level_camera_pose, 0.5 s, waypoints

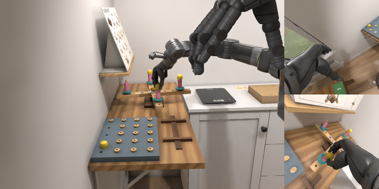R 63 371 1133, -7 100 -2, -42 -1 91, 22, tips 16 27 124, 24 65 125, 6 63 125, -10 43 56, -22 42 51. L 137 83 346, 0 100 0, 100 0 -8, 96, tips 15 12 123, 21 -106 124, 4 -106 125, -13 -107 122, -28 -104 102. Base. Camera 526, -2 34 94, 100 5 0
R516593533493600498458499591022t500500500i500500500m500500500r500500500l500500500 L534521337500600500600500492096t500500500i500500500m500500500r500500500l500500500 B500500500

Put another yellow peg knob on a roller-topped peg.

R534593541493600498457499590008t501511497i499494498m500495498 L534521336500600500600500492096
